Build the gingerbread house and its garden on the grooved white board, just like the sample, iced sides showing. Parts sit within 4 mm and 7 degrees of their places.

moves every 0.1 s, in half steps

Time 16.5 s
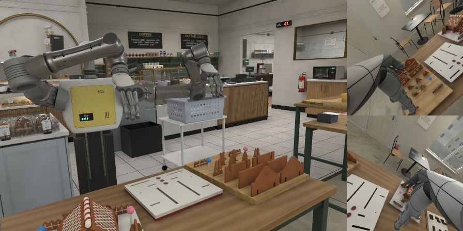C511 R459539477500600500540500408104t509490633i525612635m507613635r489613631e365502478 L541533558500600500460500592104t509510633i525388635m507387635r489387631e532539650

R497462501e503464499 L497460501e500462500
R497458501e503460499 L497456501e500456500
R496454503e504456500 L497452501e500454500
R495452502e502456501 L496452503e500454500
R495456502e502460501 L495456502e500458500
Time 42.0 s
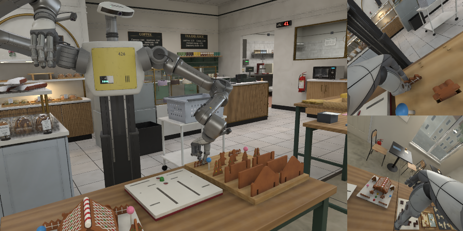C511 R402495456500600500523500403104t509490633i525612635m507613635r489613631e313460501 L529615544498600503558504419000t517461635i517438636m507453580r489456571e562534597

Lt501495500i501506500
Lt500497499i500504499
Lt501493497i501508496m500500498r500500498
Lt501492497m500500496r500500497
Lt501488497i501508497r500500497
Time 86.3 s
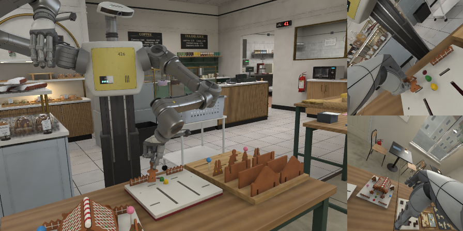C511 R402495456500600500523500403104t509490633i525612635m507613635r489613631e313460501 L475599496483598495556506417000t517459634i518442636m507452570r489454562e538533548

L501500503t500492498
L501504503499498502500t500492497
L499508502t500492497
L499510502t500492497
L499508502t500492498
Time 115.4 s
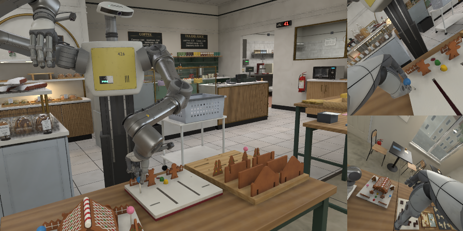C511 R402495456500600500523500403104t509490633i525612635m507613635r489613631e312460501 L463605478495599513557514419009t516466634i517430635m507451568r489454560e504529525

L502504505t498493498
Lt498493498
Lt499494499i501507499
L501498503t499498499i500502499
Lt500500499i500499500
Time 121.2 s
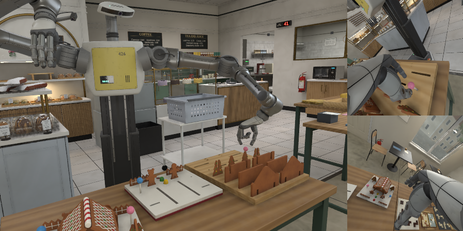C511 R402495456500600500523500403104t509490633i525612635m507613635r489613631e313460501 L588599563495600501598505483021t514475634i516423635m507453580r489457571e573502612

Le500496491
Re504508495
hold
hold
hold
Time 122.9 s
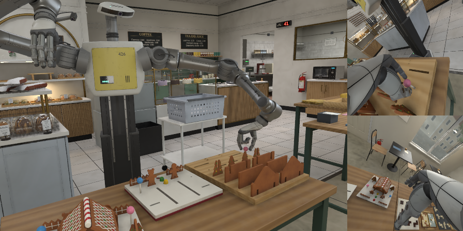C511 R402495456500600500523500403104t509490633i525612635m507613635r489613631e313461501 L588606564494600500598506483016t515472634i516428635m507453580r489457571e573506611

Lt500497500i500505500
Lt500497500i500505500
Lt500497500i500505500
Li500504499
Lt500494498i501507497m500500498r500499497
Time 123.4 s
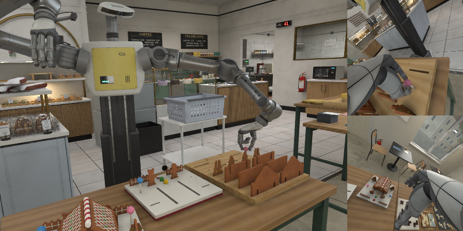C511 R402495456500600500523500403104t509490633i525612635m507613635r489613631e313461501 L588606564494600500598505483011t515470634i516433636m507453580r489457571e573506611

Lt500492498i501508497m500500496r500500497
Lt501490498i501508498r500500497
Lt501490498m500500497r500500497
Lt500491498m500500497r500500497
Lt500491498i501509498m500500497r500500497
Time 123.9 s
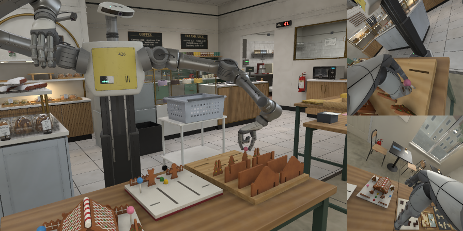C511 R402495456500600500523500403104t509490633i525612635m507613635r489613631e313461501 L588606564494600500598505483010t515468634i517433636m507452575r489456566e573506611

L497496501t500491498m500500497r500499497
L497486501t500491498m500500497r500499497
L497472501
L494454499t500491498m500500497r500499497
L484438492
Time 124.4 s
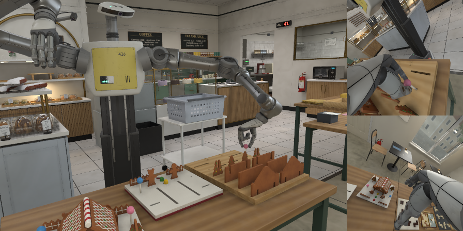C511 R403495456500600500523500403104t509490633i525612635m507613635r489613631e313461501 L588601563495600500598505483010t515469634i517434636m507452571r489455562e573502612

L455432473t500491498m500499497r500499498
L424434451
L404446435e502470490
L396458429500500500500e502484477
L393470428
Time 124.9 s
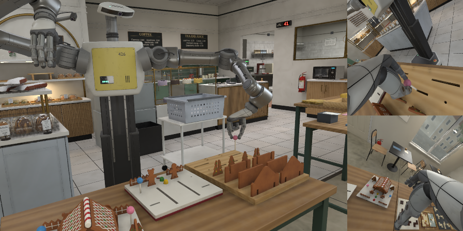C511 R402495456500600500523500403104t509490633i525612635m507613635r489613631e313461501 L569586550496600500598504483010t515469634i517434636m508451568r489454560e574492612

L391476427
L391482427
L391486427499500502500
L391492427
L389498426e487546430
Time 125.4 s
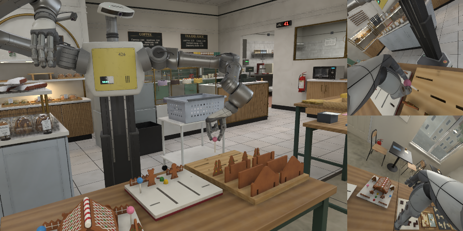C511 R402495456500600500523500403104t509490633i525612635m507613635r489613631e313461501 L540582530495600501598505483010t515469634i517434636m508451568r489454560e574500601

L389506426499502502500e481550423
L394514430t500491498r500499500e476554420
L412528443t500491498
L434538458t500491498
L462538478t500491498
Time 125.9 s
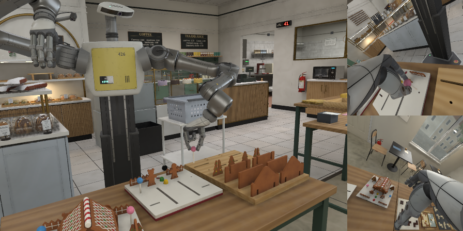C511 R402495456500600500523500403104t509490633i525612635m507613635r489613631e313461501 L516588513495600502598505482010t515469634i517434636m508451568r489453560e568513583

L486532493t500491497
L497522501t500491497
L499514502t500491498
L499506502t500491498
Lt500492498
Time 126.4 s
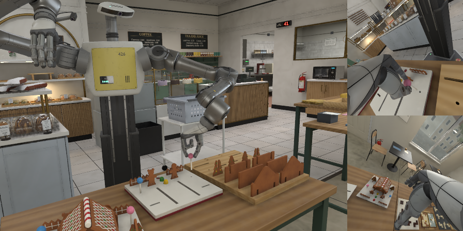C511 R402495456500600500523500403104t509490633i525612635m507613635r489613631e313461501 L514594512495600501598506482010t515468634i517434636m508451568r489453560e566517581

Lt500491498
Lt500491498
Lt500491498
Lt500491498
Lt500491498
L501498503t500491498
Lt500491498
Lt500491498
Lt500491498
Lt500491498
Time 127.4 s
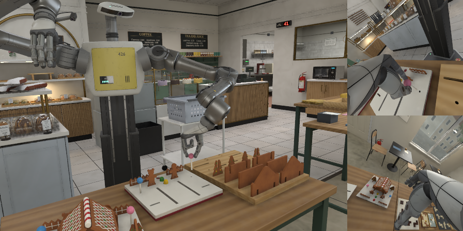C511 R402495456500600500523500403104t509490633i525612635m507613635r489613631e313461501 L514594512495600501598505482010t515468634i517434636m508451568r489453560e566517582

Lt500491498
Lt500491498
Lt500492498
Lt500492498
Lt500491498
Lt500491498
Lt500491498
L496506503t500491498
L495518502499500502500t500491498
L496526500t500492498
L497526501t500492498
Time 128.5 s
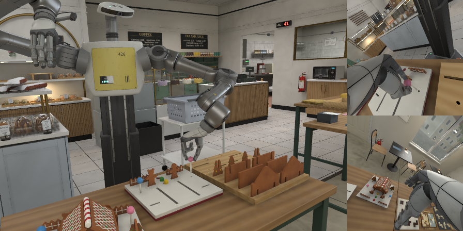C511 R402495456500600500523500403104t509490633i525612635m507613635r489613631e313461501 L514598512494600501598506482010t515468634i517434636m508451568r489453560e565519581

L499520502t500491498
L499514502t500491498
L499510502t500491498
L499506502t500491498
L499504502t500492498
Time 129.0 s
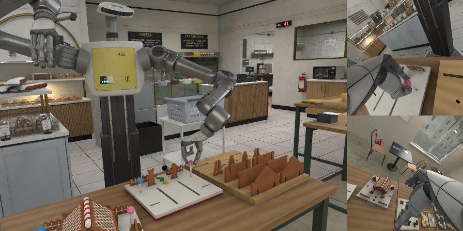C511 R402495456500600500523500403104t509490633i525612635m507613635r489613631e313461501 L514602512494600501598506482010t515468634i517434636m508451568r489453560e564522581

L499504502t500492498
L499504502t500491498
L499504502t500491498
L497504501t500491498
Lt500491498
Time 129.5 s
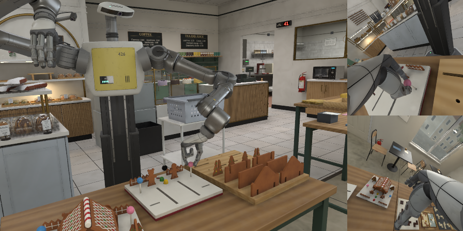C511 R402495456500600500523500403104t509490633i525612635m507613635r489613631e313461501 L514604512494600501598506482010t515468634i517434636m508451568r489453560e563523581

Lt500492498
Lt500492498
Lt500491498
Lt500491498
L498502504t500491498
L498506504t500492498
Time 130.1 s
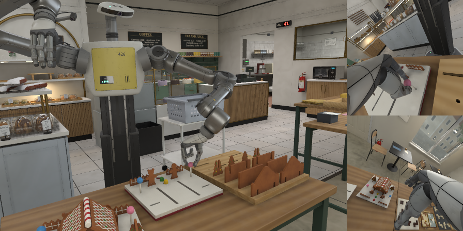C511 R402495456500600500523500403104t509490633i525612635m507613635r489613631e313461501 L514604512494600501598506482010t515468634i517434636m508451568r489453560e563523581

L499508502t500492498
Lt500491498
L499500502t500491498
Lt500494498i501506498
Lt500498500i500502500
L499500502t500501500i500499500
hold
Lt500501500i500499500
Lt500501500i500499500
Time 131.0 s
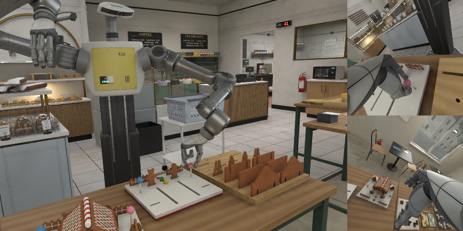C511 R402495456500600500523500403104t509490633i525612635m507613635r489613631e313461501 L514605512494600501598506482013t515470634i516431636m508451568r489453560e563524581

Lt500501500i500499500
Lt500503500i500498500
Lt500502500i500497500m500500502r500501502
Lt500500499r500502505
Lt500498500m499501507r500503507
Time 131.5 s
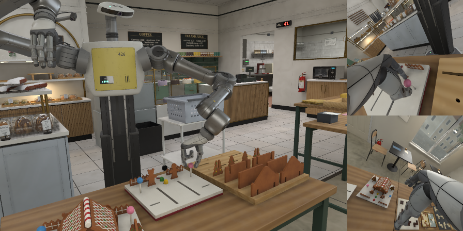C511 R402495456500600500523500403104t509490633i525612635m507613635r489613631e313461501 L514605512494600501598506482016t515472634i516428636m507451570r489455564e563524581

Lt500499500i500498499m499503507r500502507
Lt500501500m499501507r500501506
Lt500503500i500497500m500500506
Lm500500502
Lm500500502
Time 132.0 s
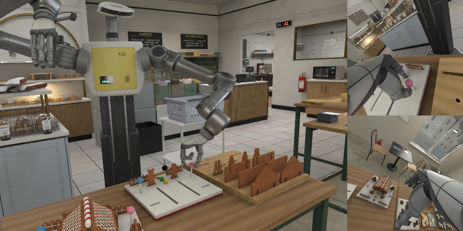C511 R402495456500600500523500403104t509490633i525612635m507613635r489613631e313461501 L514605512494600501598506482019t515474634i517425636m507454579r489457571e563524581

L499496502t500502500i500499500
L499492502
L499484502
L499478502
L501470503t500498500i499503499
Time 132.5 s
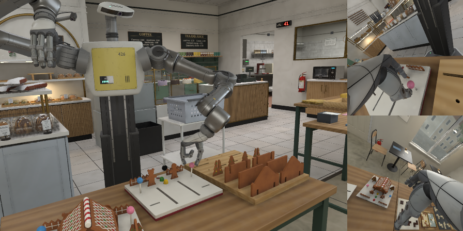C511 R402495456500600500523500403104t509490633i525612635m507613635r489613631e313461501 L514602512494600500598506482021t514475634i517424636m507453580r489457571e564522581

L508456502499498502500t501495500i500506499e511472501
L521444503499494502500
L555442506500480500500t501496500i500504500
L587448512502462501500t501496500i500503500
L600460518502444501500i500503500
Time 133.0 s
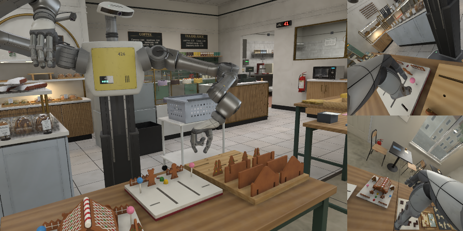C511 R402495456500600500523500403104t509490633i525612635m507613635r489613631e313461501 L528588513493600499600507502011t515468634i517430635m507453580r489457571e569512589

L596472521500432500500
L591480523500428500500t500493498i500507498m500500497r500500497e520440576
L586484525500428500500t500499500i499501500m500499501r500500501
L580488527500428500500t500498500i500501500m500500501r500500501
L579492530498428499500t499503501i499497501
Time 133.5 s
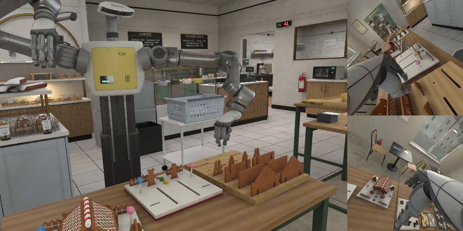C511 R402495456500600500523500403104t509490633i525612635m507613635r489613631e313461501 L552584519495600496577506564006t516465634i517433635m507453580r489457571e574495610

L579494535499428497500t500499500i500501500
L576496536501430498500t500501501i500499501
L561496531500444500500t500501500
L545498526500456500500
L542500524499460497500
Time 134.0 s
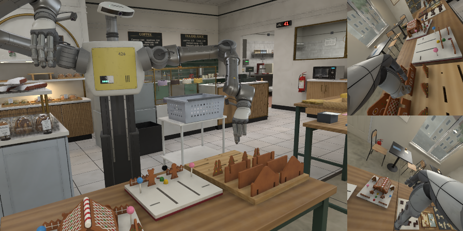C511 R402495456500600500523500403104t509490633i525612635m507613635r489613631e313461501 L569584526498600495534506594008t516466634i517432636m507453580r489457571e574481620

L538498522499462497500
L531498523500466500500
L528500526500468500500
L531502528498466499500
L537504529498460499500e491550558
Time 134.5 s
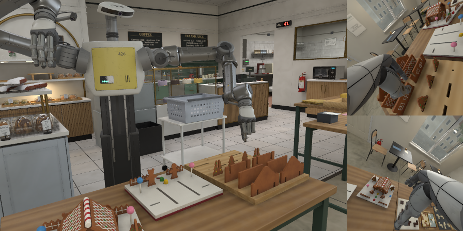C511 R402495456500600500523500403104t509490633i525612635m507613635r489613631e313461501 L579584533500600495502505600008t516467634i517432636m507453580r489457571e572483630

L550506539500448500500e485564566
Re504502497 L562510551500434500500e476578579
L573518570499430497500e469588580
L573528576499434497500e467582571
L559536567501452498500e471570548
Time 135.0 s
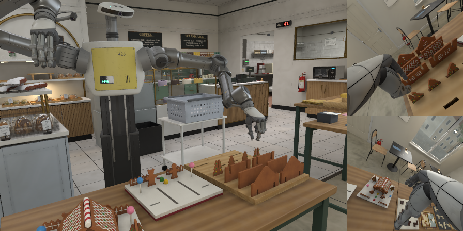C511 R402495457500600500523500403104t509490633i525612635m507613635r489613631e313461501 L596589548502600495449505586008t516467634i517432636m507453580r489457571e566500649

L540544552501472498500e477558529
L520540527501488498500e483550512
L507532512e490536502
L500520504
L497512501
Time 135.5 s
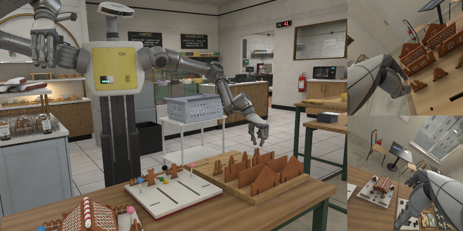C511 R402495456500600500523501403104t509490633i525612635m507613635r489613631e313461501 L600597553503600496442505581008t516467634i517432636m507453580r489457571e562510653

hold
hold
hold
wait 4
L497506501501498498500
L497518501503496499500
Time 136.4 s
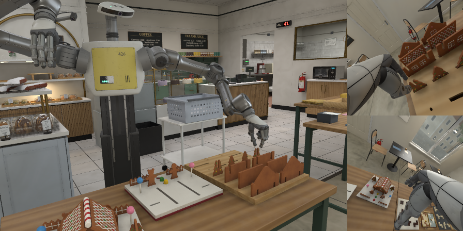C511 R402495456500600500523500403104t509490633i525612635m507613635r489613631e313461501 L600599553503600496441505581008t516467634i517432636m507453580r489457571e562512653

L498526499
L498530499500498500500
L497532501
L499530502
L500520500
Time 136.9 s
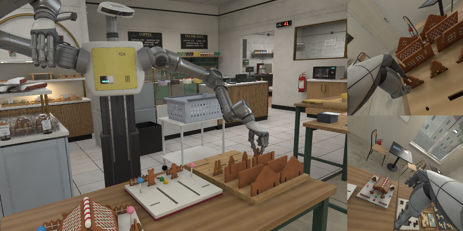C511 R402495456500600500523500403104t509490633i525612635m507613635r489613631e313461501 L600608553503600497440504580008t516467634i517432636m507453580r489457571e560520651

L497512501t500499500i500503499
Lt501496501i501507500
Li500506500
Lt501495500i500505500
Lt501494500i500506500
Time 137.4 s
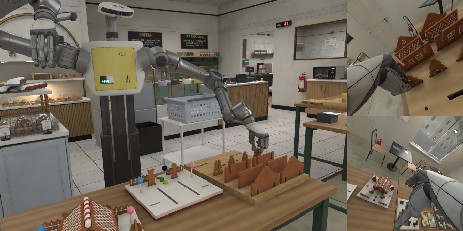C511 R402495456500600500523500403104t509490633i525612635m507613635r489613631e313461501 L600609552503600497440504580000t516462635i517439636m507453580r489457571e559522651

Lt501494500i501506500
Lt501495500i501506499
Lt500496498i501506498
Lt501492496i502510496m500500497r500500497
Lt501491496
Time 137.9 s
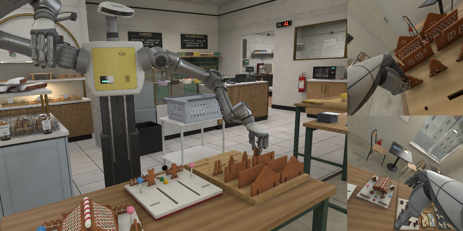C511 R402495456500600500523500403104t509490633i525612635m507613635r489613631e313461501 L600609552503600497440504580000t517460634i518442636m507453578r489457569e559522651

Lt501489497i501510497m500500496r500500497
Lt501490497m500500497r500500497
Lt501490497m500500497r500500497
Lt501491497m500500497r500500497
Lt501491497i502510496m500500497r500499497
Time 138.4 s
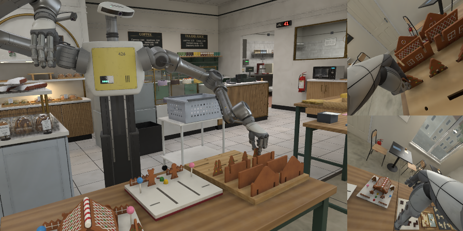C511 R402495456500600500523500403104t509490633i525612635m507613635r489613631e313461501 L600609552503600497440504580000t517459634i517442636m507453573r489457565e559522651

L499496502
L499488502t501490497m500500497r500499497
L497476501
L497458501
L496440503t501490497m500499498r500499499
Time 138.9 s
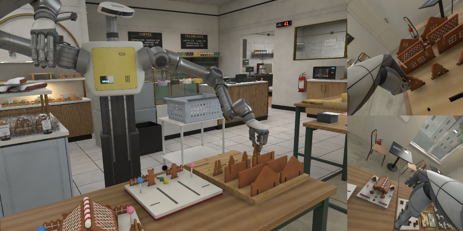C511 R403495456500600500523500403104t509490633i525612635m507613635r489613631e313461501 L600603552503600497440505580000t517459634i518442636m507453570r489455561e560518652

L494414499
L484398492e524404500
L454412467
L421442443
L403466428503500499500
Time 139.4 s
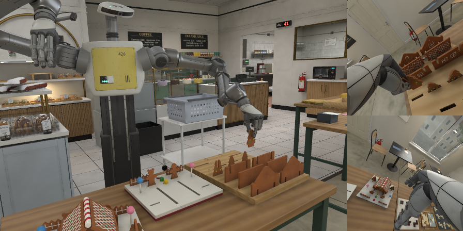C511 R402495457500600500523500403104t509490633i525612635m507613635r489613631e313461501 L589583544504600497440505580000t517459634i518442636m507452568r489454561e565503651

L401478425504502497500
L399486424502502496500
L399490424502502496500
L398494426
L398496426502502496500
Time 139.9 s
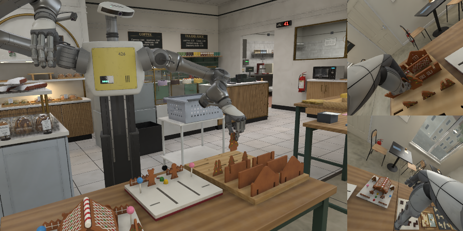C511 R403495456500600500523500403104t509490633i525612635m507613635r489613631e313461501 L563581523507600499441505580000t517459634i518442636m507452568r489454561e566520633

L397498423502502496500e485580396
L397500423504502497500e477576388
L398504426504502497500e467572383
L398504426502502496500e458568383
L398506426502502496500e449562383
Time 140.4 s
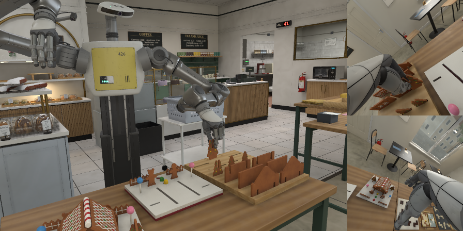C511 R402495456500600500523500403104t509490633i525612635m507613635r489613631e313461501 L536582502511599502442505581000t517459634i518442636m507452568r489454561e559540604

L400508427e441554382
L401508425502500496500e435544384
L401510425502502496500e429536387
L398512426502502496500e425528392
L400514427502502496500e420520398
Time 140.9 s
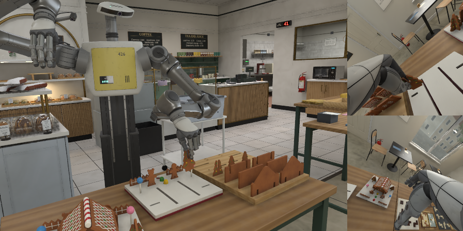C511 R402495456500600500523500403104t509490633i525612635m507613635r489613631e313461501 L509585482515599504443505582000t517459634i518442636m507452568r489454561e542551574

L402516427502500496500e415514403
L403520428500500496500e414508411
L402526430e410504418
L408532433501502498500e412500428
L426536446e424500445
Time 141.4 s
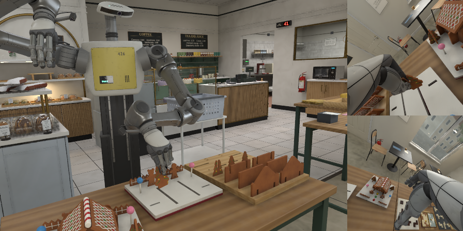C511 R402495456500600500523500403104t509490633i525612635m507613635r489613631e313461501 L484592462518598506444505582000t517459634i518442636m507452568r489454561e519553551

L448538460e442502464
L473536478497500501500e466504484
L490530493
L501522503
L503514504
